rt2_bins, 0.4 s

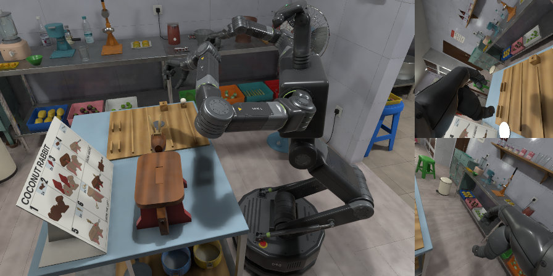R 487 -410 265, 34 6 -94, 88 -39 29, 58, tips 15 10 124, 23 83 125, 7 83 125, -10 40 66, -22 39 59. L 541 84 297, 46 9 -88, -77 53 -35, 52, tips 15 -13 124, 24 -81 125, 7 -80 125, -10 -40 66, -22 -40 59. Base. Camera 174 1083 772, 18 -79 -59, -98 -21 -1

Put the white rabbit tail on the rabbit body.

0 128 128 128 128 128 128 100 128 128 128 128 128 128 128 128 128 128 128 128 128 128 128 128 128 128 128 128 128 117 128 128 128 128 128 128 128 128 128 128 128 128 128 128 128 131 132 95
